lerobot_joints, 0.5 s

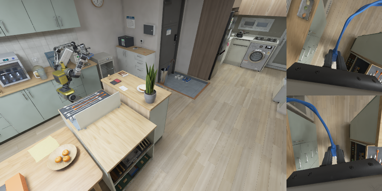R joints 152 24 -115 85 -48 93 52, 417 -113 415, 25 -1 -97, 0 -100 1, 13. L joints 148 27 -109 86 -53 96 55, 414 118 415, 26 0 -97, 0 -100 0, 13. Torso joints 347. Base. Camera -849 -1933 1151, 68 42 -60, 52 -85 0
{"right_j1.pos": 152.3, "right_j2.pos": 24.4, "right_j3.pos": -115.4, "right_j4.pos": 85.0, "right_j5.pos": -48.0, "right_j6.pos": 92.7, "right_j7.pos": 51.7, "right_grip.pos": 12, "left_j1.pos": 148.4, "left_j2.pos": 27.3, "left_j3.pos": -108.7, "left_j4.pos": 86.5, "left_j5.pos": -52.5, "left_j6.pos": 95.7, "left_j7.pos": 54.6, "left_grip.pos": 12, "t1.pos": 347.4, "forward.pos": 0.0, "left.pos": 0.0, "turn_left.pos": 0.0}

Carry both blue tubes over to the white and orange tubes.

{"right_j1.pos": 152.4, "right_j2.pos": 24.6, "right_j3.pos": -115.4, "right_j4.pos": 85.2, "right_j5.pos": -48.1, "right_j6.pos": 92.7, "right_j7.pos": 51.6, "right_grip.pos": 0, "left_j1.pos": 148.4, "left_j2.pos": 27.2, "left_j3.pos": -108.7, "left_j4.pos": 86.5, "left_j5.pos": -52.5, "left_j6.pos": 95.6, "left_j7.pos": 54.8, "left_grip.pos": 0, "t1.pos": 347.4, "forward.pos": -9.3, "left.pos": 0.4, "turn_left.pos": -9.9}
